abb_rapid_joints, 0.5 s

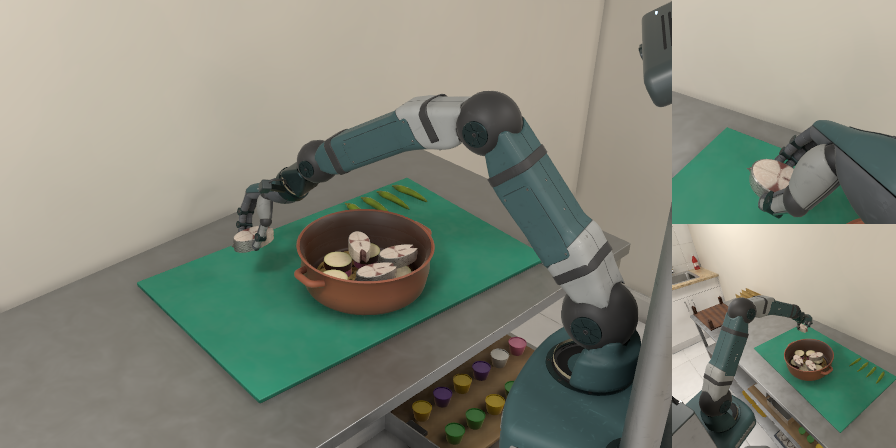R joints 4 33 90 15 33, 737 -21 129, 19 32 -93, 86 -51 1, 39, tips 15 12 125, 22 65 126, 4 66 126. Torso joints 586. Base. Camera -178 1218 1080, 43 -74 -52, -86 -50 0
MoveAbsJ [4.4,32.5,89.9,15.2,33.4], vmax, fine, tool0;
g_MoveTo 38.6;
Set_thumb [15.4,12.0,124.7];
Set_index [21.6,65.2,126.0];
Set_middle [4.1,65.8,125.9];
Set_torso [585.6];
Set_base [0.0,0.0,0.0];

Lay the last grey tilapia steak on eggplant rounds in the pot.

MoveAbsJ [10.7,16.4,111.9,9.9,33.2], vmax, fine, tool0;
g_MoveTo 23.2;
Set_thumb [15.4,20.9,123.6];
Set_index [21.3,61.0,125.1];
Set_middle [4.3,61.8,125.0];
Set_base [-0.2,0.0,0.0];
